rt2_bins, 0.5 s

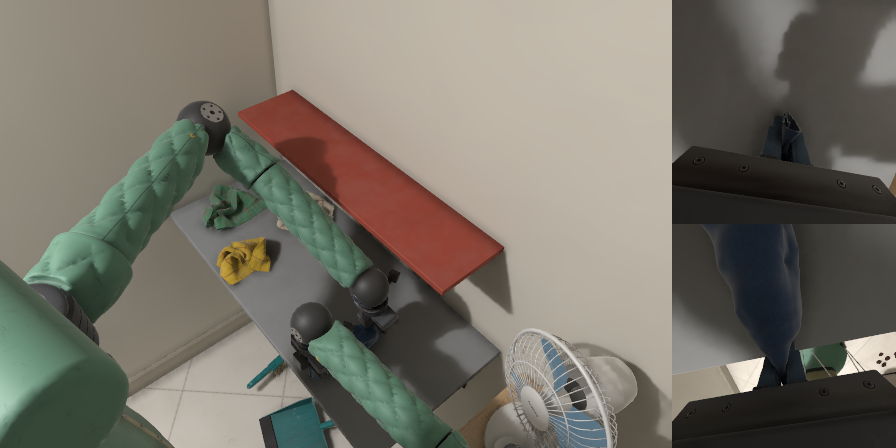R 505 185 36, 0 0 -100, 7 -100 0, 8. L 711 197 37, 24 1 -97, 6 -100 0, 8. Base. Camera 208 -330 1164, 39 57 -72, 82 -57 0

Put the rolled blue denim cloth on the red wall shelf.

0 128 127 129 128 128 129 237 128 129 129 127 127 129 243 128 128 128
